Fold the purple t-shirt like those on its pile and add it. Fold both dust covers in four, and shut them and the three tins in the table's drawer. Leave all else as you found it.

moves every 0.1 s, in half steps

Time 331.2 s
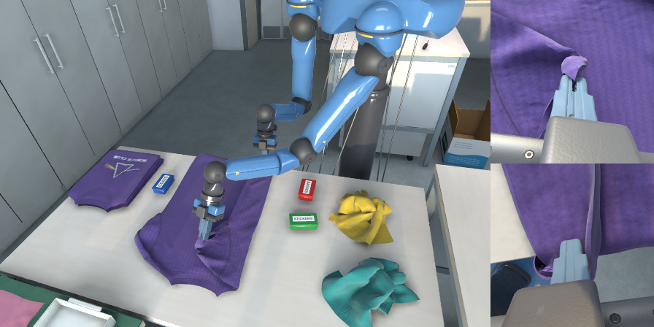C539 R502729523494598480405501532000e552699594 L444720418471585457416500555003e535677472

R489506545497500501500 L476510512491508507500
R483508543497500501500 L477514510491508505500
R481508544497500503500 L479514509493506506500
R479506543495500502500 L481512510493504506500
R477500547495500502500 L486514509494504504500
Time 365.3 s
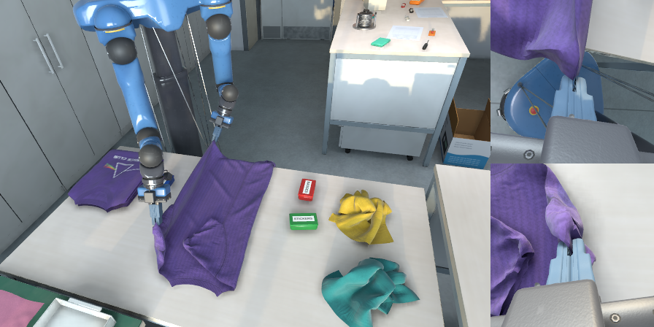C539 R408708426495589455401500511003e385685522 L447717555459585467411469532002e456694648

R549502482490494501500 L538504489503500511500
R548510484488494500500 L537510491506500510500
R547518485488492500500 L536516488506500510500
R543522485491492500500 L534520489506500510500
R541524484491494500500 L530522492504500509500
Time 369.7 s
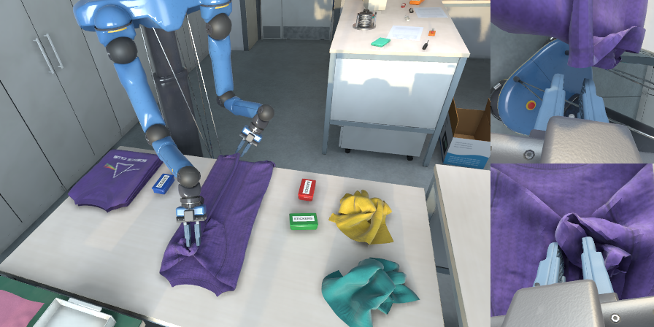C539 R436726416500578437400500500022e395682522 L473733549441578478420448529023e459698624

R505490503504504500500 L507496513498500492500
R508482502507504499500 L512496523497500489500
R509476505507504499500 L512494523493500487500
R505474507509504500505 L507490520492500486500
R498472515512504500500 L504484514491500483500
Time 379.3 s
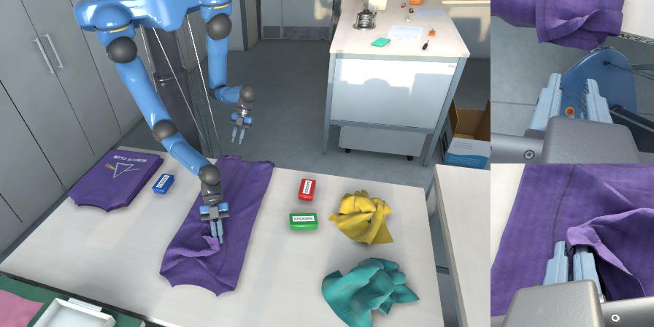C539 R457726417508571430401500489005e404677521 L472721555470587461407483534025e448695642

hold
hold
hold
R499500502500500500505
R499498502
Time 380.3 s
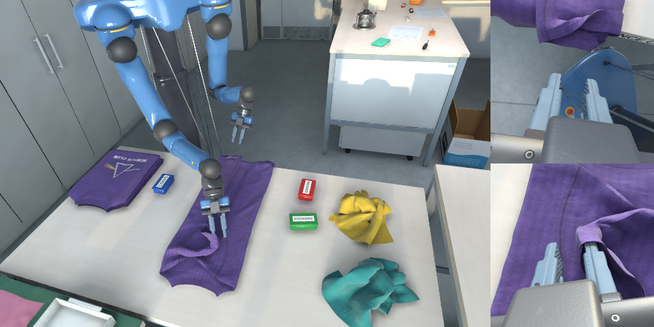C539 R459720419507574434401500489026e405677521 L472721555470587461407483534025e448695642

R485458531509502500500
R468456544509502500503
R455452555509502500500
R443452564509504500500
R437456570511504501500
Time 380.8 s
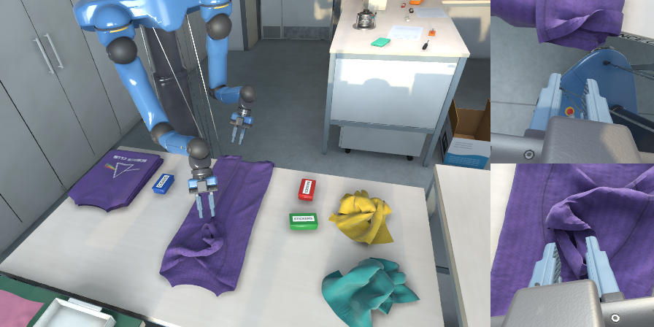C539 R447707434506580440400500491029e398684528 L472721555470587461407483534025e448695642

R437462570511502501503
R439470564508500502500
R441478559506500501500
R443482555506498501500
R444484554503496502500
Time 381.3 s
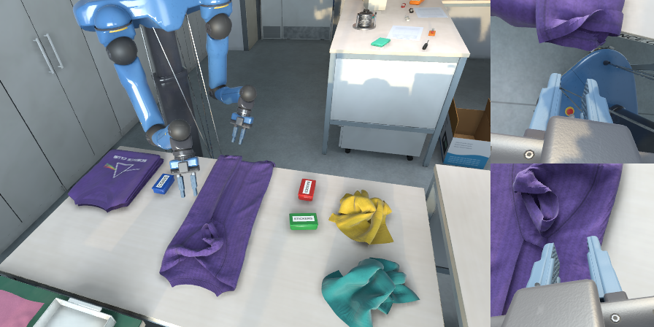C539 R431700451506584445401500489032e389691538 L472721555470587461407483534025e448695642

R443486553503496502500
R442488550503498502503
R446488547503498502500
R447490546502496501500
R448492544503496499500
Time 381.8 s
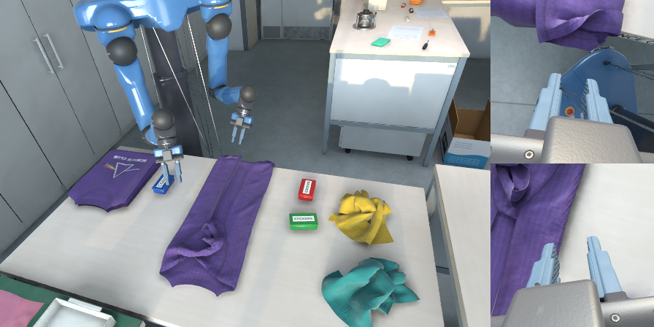C539 R416697465508585448401500486035e380696548 L472721555470587461407483534025e448695642

R449494542504498500500
R451494539503498502500
R454494536502498501500
R458496534502498501500
R460498530502498501500
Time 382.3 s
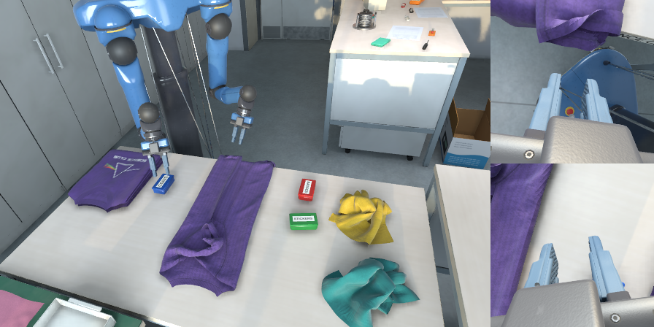C539 R403695475509586450401500483035e373698557 L472721555470587461407483534025e448695642

R464500528502498501500
R470500524502498501500
R483500513
hold
hold
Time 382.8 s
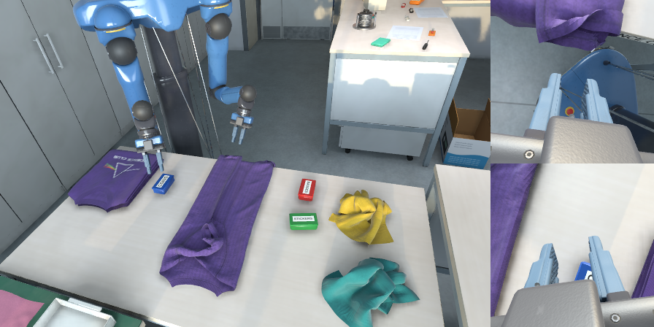C539 R398695479509586451402500482035e370698562 L472721555470587461407483534025e448695642

hold
hold
R512504479500500500497
R525510456500502500493
R532514447500504500500
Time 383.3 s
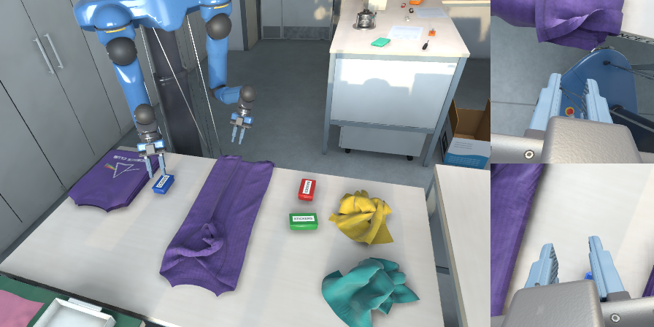C539 R402697473508587451401500483034e372698558 L471721555470587461407483534025e448695642

R534516444500504500488
R534518444500504500500
R535520442500506500494
R538522441500506500500
R539522439498504499494
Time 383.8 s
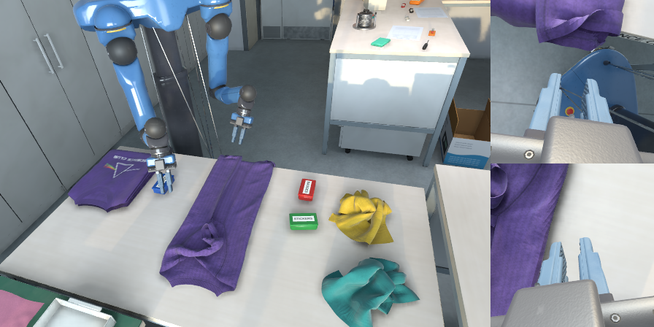C539 R412703456506587451401500488012e378696546 L472721555470587461407483534025e448695642

R539526439498506499500
R541528440500506500496
R541530443500506500500
R539532446498506499495
R536536452498506499500
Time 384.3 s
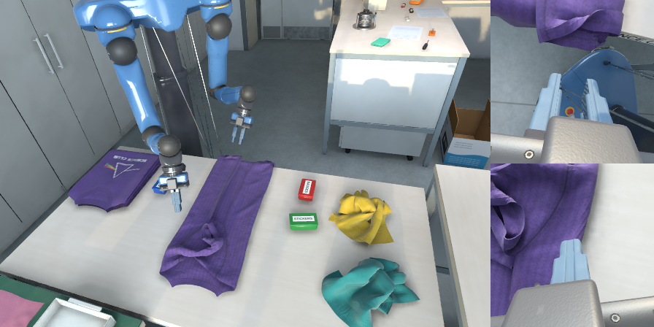C539 R423711440502587450400499494000e385691535 L472721555470587461407483534025e448695642

R537538454498504499500
R535544458496502500500
R532550463494500499500
R534544469492500498500
R535532474492500498500
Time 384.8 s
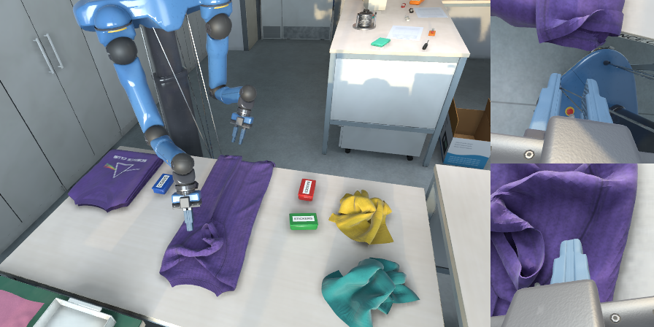C539 R433723430502584446400500496000e391687529 L472721555470587461407483534025e448695642

R540520479494498499500
R542512482493496501500
R544504483491496500500
R543502485492496498500
R545500486492494498500
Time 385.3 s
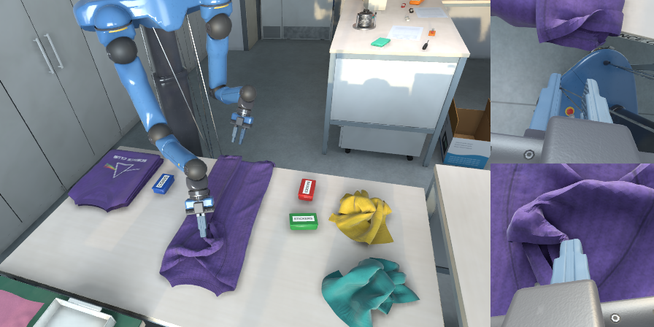C539 R445726425505580441400500493000e396683526 L472721555470587461407483534025e448695642

R545498489491494500500
R545498489491496500500
R545500489494496499500
R547498490494494499500
R547498490494494499500
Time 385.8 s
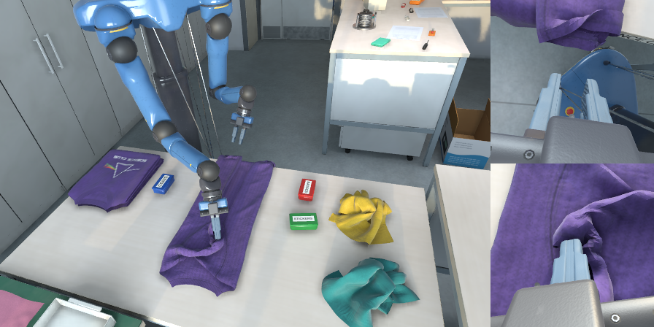C539 R458726421508576435401500488000e403679522 L472721555470587461407483534025e448695642

R546500492494494499500
R545500493494496499500
R541498496494496499500
R539494499494494499500
R535480504
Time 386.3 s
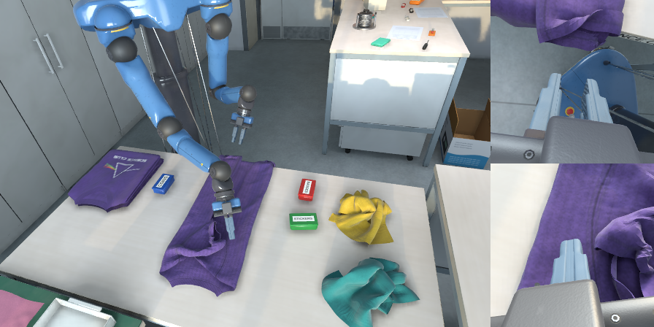C539 R470725420512572432401500483000e410673520 L472721555470587461407483534025e448695642

R528464511500498500510
R512454520503496499508
R488450530506496501512
R460444542508498502500
R443442553508498502508
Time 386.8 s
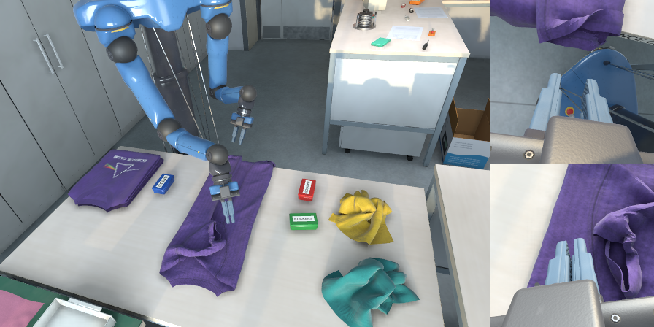C539 R467711429513575435402500480006e407677524 L472721555470587461407483534025e448695642

R432446560508498502500
R427452564508496502516
R430464564508496502500
R435474562508496502503
R438480561508494502500
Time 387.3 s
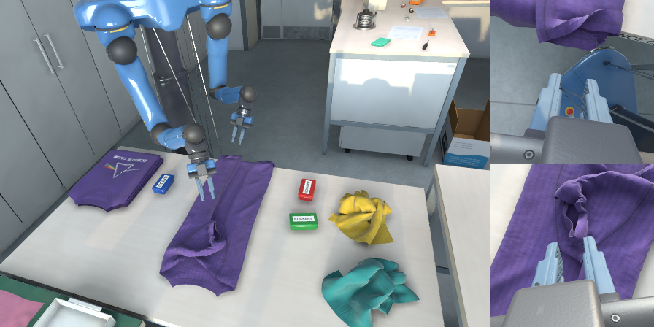C539 R448700446515580441403500476025e395688535 L472721555470587461407483534025e448695642

R439484560508494502503
R439486560507494504500
R440486558507494504500
R441488559508496502500
R444490558506496501505
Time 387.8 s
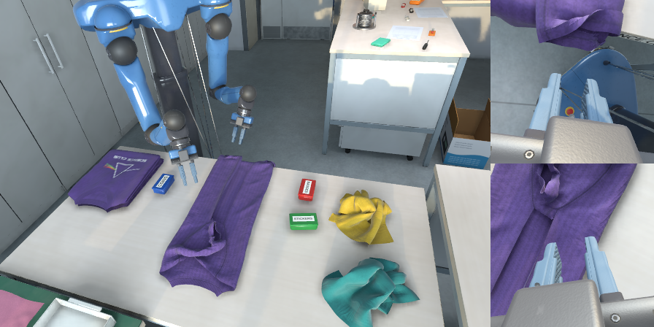C539 R432696463516583447404500470033e385694544 L472721555470587461407483534025e448695642

R446492555505496503500
R447494553505496503500
R451496550505496503500
R455498548506496501503
R457500544504496500500
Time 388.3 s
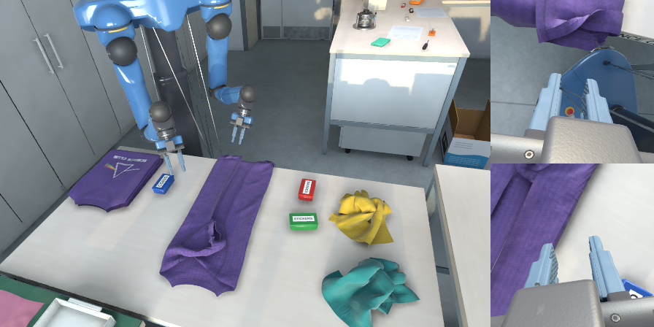C539 R419695477518586452406500466036e377697554 L472721555470587461407483534025e448695642

R462500538503496502500
R478500522
R493500508
hold
hold
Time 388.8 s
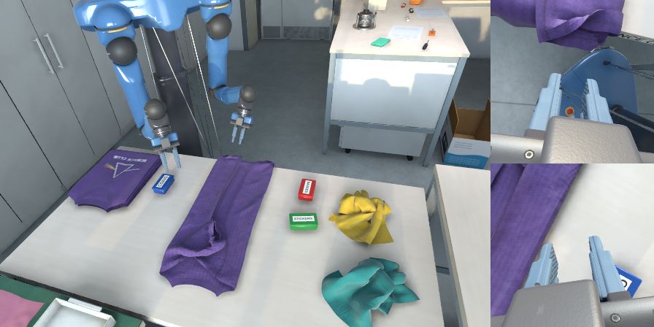C539 R415695481517587453406500465036e373698559 L472721555470587461407483534025e448695642

hold
hold
R500494500 L499494502
R500482500e500482500 L500482500e499482502
R500466500e499464502 L500466500e499464502
R500454500e501456498 L500454500e500456500
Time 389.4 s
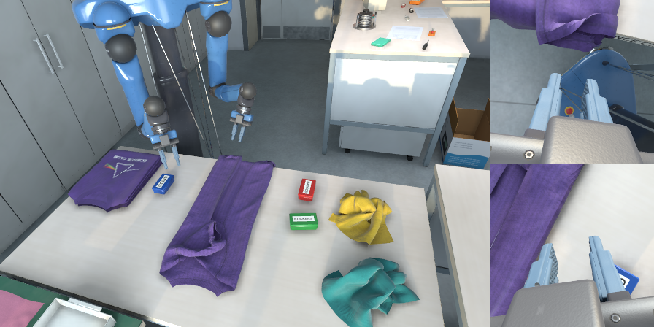C539 R415691481517587453406500465036e374694558 L472717555470587461407483534025e448691642

R500452500e503458495 L500450500e501458498
R500454500e502458497 L500454500e500460500
R500462500e498460503 L500464500e498458503
R500478500e495468509 L500480500e497466505
hold
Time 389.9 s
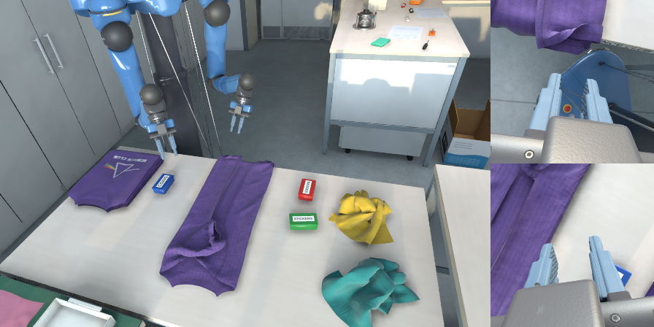C539 R415680481517587453406500465036e373683558 L472707555470587461407483534025e448680642

hold
L500498500
hold
hold
B500501499
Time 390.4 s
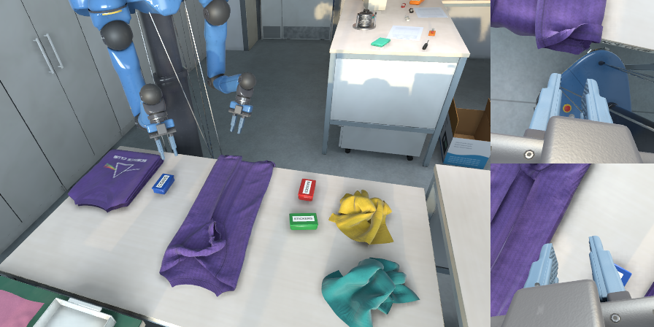C539 R415680481517587453406500465036e373683559 L472706555470587461407483534025e448680642

B499505495
B498510490
B497516486
B496521481
B495525476
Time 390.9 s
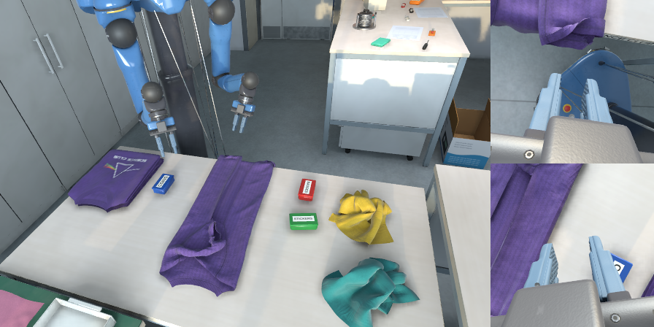C539 R414680486515587452405500470036e376683564 L475706557468587463409483538025e454680644

B495529472
B495534468
R500500500 B494538464
B493541460
B493544457
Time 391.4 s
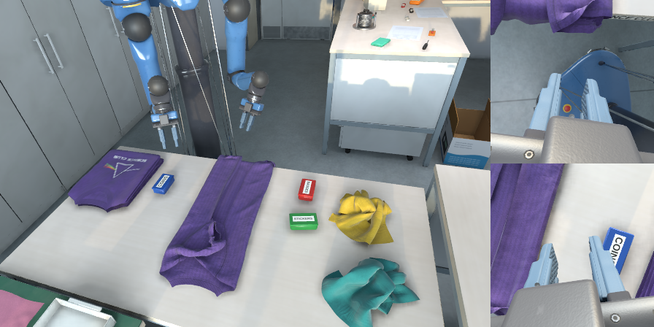C539 R413680498508587451401500483036e386683581 L483706560463587468415483551025e474680649

B493547455
B493550452
B492552450
B492553449
B492554449
